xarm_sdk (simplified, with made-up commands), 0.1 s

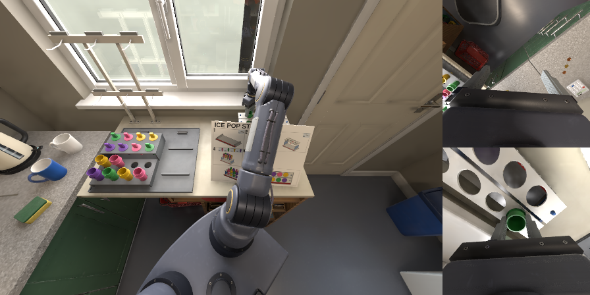R 401 -660 113, 0 0 -100, 0 100 0, 37. L 343 463 322, 0 0 -100, 0 100 0, 110. Base. Head -45 53. Camera 25 -53 687, 43 -43 -80, -70 -71 0
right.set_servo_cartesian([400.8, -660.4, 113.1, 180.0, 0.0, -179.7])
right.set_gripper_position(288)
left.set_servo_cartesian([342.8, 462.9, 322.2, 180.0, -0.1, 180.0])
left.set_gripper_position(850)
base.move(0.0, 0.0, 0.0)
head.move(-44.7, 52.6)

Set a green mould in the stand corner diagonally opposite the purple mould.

right.set_servo_cartesian([400.9, -660.4, 113.1, 180.1, 0.0, -179.7])
right.set_gripper_position(394)
head.move(-44.6, 52.6)
